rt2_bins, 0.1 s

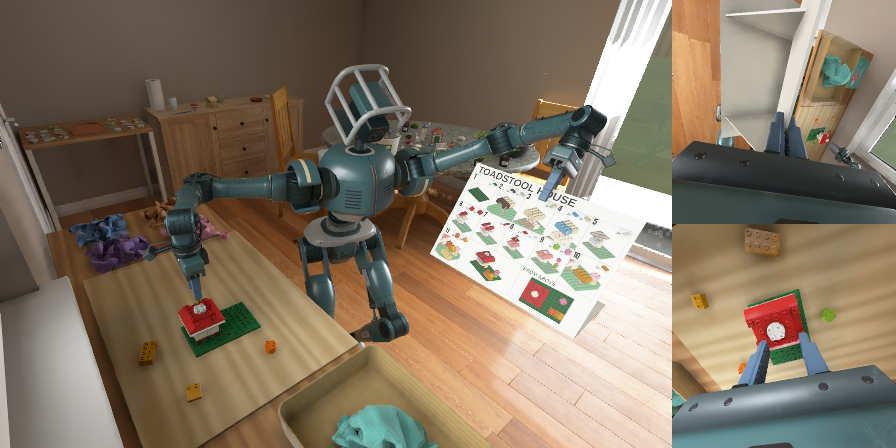R 277 -589 168, 0 0 -100, -98 -20 -1, 42. L 540 279 431, 13 -48 -87, 24 -83 50, 3. Base. Camera 1123 -555 828, -79 35 -50, 38 92 3

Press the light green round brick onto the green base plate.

0 128 128 128 129 129 128 158 128 128 128 128 128 128 255 143 137 118
